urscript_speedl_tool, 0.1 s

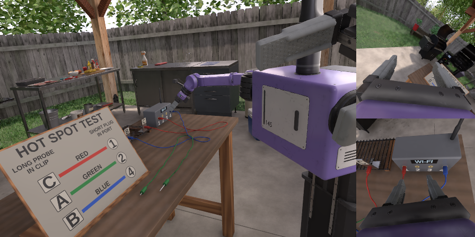R -71 408 1427, -66 73 18, 27 0 96, 56. L 96 44 194, -96 21 -16, -23 -37 90, 94. Base. Camera 515, -3 32 95, 100 9 0

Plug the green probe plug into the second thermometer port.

speedl(in_tool([-0.004, -0.250, 0.000, 0.37, 0.01, -0.35]), a=5) # right
rq_move(102) # right
speedl(in_tool([0.000, 0.000, 0.000, 0.00, 0.00, 0.00]), a=5) # left
rq_move(0) # left
set_base([0.000, 0.000, 0.00])
